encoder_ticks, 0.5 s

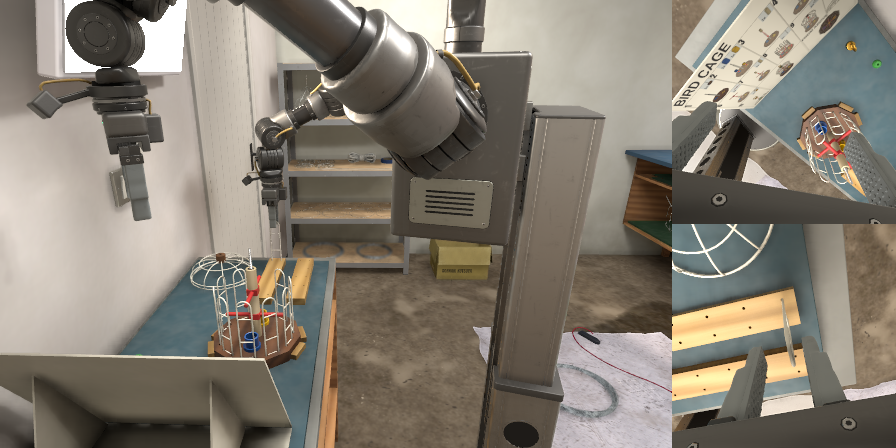R joints 93 33 -124 70 -60 13 -65, 605 -369 993, 0 0 -100, 26 -97 0, 32. L joints 140 43 -129 115 -74 31 -160, 460 340 1285, 0 0 -100, 72 -70 0, 110. Torso joints 899. Base. Camera 22 800 1451, 29 -90 -34, -95 -30 -1
3105,2418,635,2843,1370,2196,1309,32,3643,2534,582,3357,1207,2398,231,110,899,0,0,2048

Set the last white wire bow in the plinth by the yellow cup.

3105,2418,635,2841,1370,2197,1307,0,3643,2534,582,3357,1207,2398,231,110,899,0,0,2048
